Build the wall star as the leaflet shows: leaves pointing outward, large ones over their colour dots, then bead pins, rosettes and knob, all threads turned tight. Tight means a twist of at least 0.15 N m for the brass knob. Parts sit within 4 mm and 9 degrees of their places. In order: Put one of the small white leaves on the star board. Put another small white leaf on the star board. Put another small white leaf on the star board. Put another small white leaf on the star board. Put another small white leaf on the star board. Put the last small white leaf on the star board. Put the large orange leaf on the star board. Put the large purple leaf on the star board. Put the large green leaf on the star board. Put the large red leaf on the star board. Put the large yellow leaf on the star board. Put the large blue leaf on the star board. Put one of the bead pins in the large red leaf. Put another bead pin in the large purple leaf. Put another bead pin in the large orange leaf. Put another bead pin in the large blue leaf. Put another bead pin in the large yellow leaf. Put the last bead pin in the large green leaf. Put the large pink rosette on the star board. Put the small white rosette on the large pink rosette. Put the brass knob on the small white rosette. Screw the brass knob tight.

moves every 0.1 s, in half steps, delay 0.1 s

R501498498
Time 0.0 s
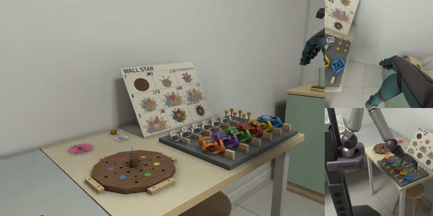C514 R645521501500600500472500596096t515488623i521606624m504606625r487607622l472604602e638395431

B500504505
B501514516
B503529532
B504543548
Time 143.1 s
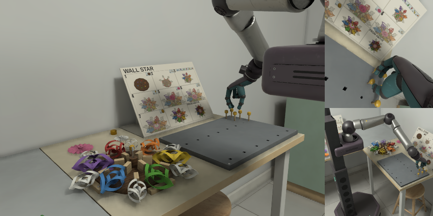C514 R578568527500600500435500576020t515529624i524564626m507563626r490540566l479540559e551469453

R499534498t500506500i500493500m500494500
R501522498i500494500m500494500
R501512498t500502500i500494500m500495500
Rt500505498i499498498m500499498
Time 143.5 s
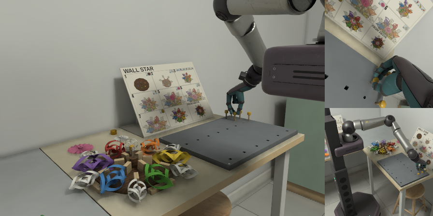C514 R578573527500600500435501576010t515532625i524558626m507557626r490540566l479540559e552471454

Rt501511497i499496498m499498498r500500498l500500498
Rt502517494i498494497m499496497r500500497
Rt502515495r500500497l501500497
R499496498i498491497m500494498r500500497
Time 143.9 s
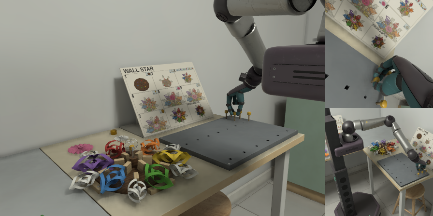C514 R578574527500600500435500576008t515535624i524558626m506557625r490540564l479540558e552472454

R499490498i498490497r500500497l501500498
R499476498r500500497l500500498
R499446498
R499416496m500494497r500500497l500500498
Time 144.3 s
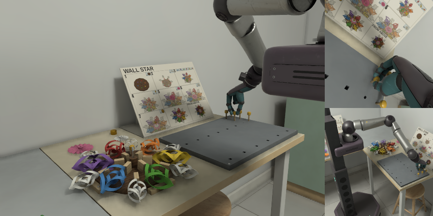C514 R578572527500600500435500576007t515535624i524558626m506556625r490540560l479540555e551470454

R487398485500498500500e468434476
R470398469500496500500r500501498l500501498e457430467
R440422445500492500500e438436454
R412450422500488500500e424444441
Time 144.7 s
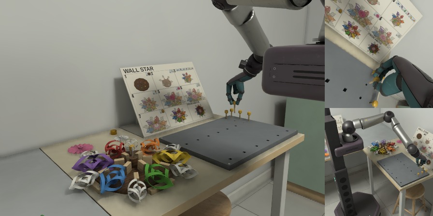C514 R577560526500600500435500576007t515535624i524557626m506556625r490540558l479540553e548462451

R391476401500484500500r499501499l500501499e414450430
R380490392500484500500e411454420
R376496387500484500500e413458413
R374498385498484501500i498490496r500501499e421460411
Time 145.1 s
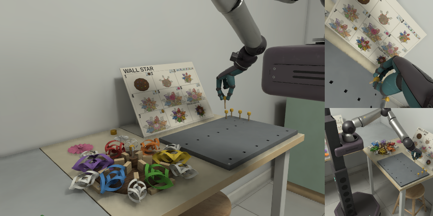C514 R562554513500600500430500571007t515535624i524557626m506556625r490541557l478541552e536453441

R376498385498482501500e426464407
R374498385498482501500e431464402
R374500385500482500500e436468398
R374500385500482500500e441468393
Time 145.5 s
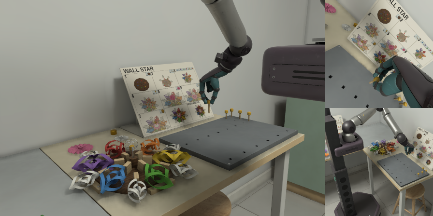C514 R542554496500600500424500564007t515534624i525557626m506556625r490542556l478541551e523447427

R376500385500484500500e449470392
R376500385498484501500e457468392
R376498387498484501500e463472390
R374498387498482501500e469474390
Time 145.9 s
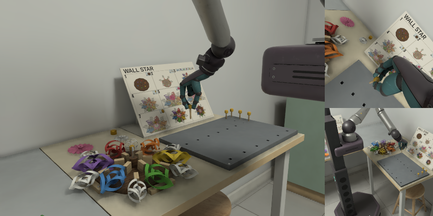C514 R522554478500600500418500557007t515534624i525557626m506556625r490542556l478541551e515442410

R374498387500482500500e476476390
R376498387500482500500e483476394
R376500387500484500500e488478397
R376498387500484500500e494480402
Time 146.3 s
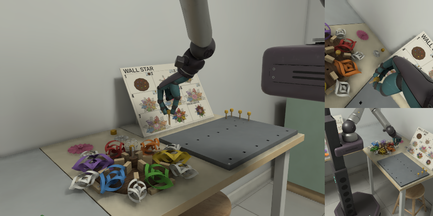C514 R502554461500600500413500549007t515534624i525557626m506556625r490542556l478541551e510438393

R376498387501484502500e497484407
R376498387501482502500e499488415
R379502388499482502500e500492425
R382506393498484501500t503514495m500495498r500501499e499500434
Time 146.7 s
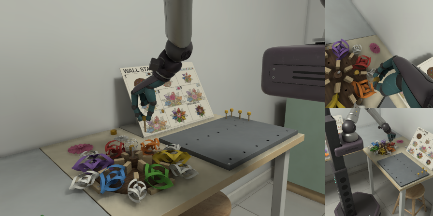C514 R483554444500600500409500542007t515534624i525557626m506556625r490542556l478541551e510435379

R405528412500488500500e491520448
R427548432500490500500e480544462
R458572458
R479582479
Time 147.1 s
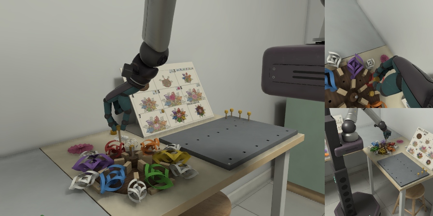C514 R467557429500600500406500535007t515534624i525557626m507556625r490543556l478541551e509437370

R493570492
R499550498
R502526499
hold
